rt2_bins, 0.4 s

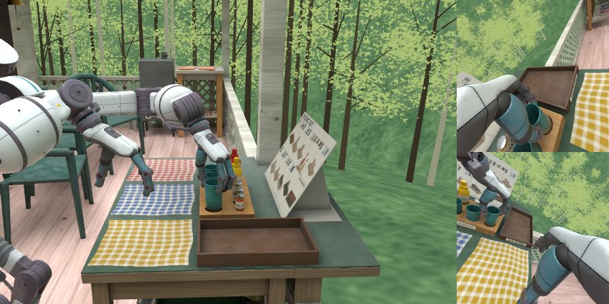R 683 -119 198, 0 0 -100, 100 0 0, 119, tips 21 -14 152, 30 130 154, 6 130 155. L 859 116 124, -1 1 -100, -92 38 1, 49, tips 21 -22 153, 34 -90 155, 10 -92 154. Base. Camera 1215 -1056 633, -24 92 -31, 97 26 1

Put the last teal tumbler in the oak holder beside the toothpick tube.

0 128 128 128 128 128 128 0 128 128 128 128 128 128 128 128 128 128 128 121 128 129 128 184 128 128 128 128 128 128 128 128 128 128 128 128
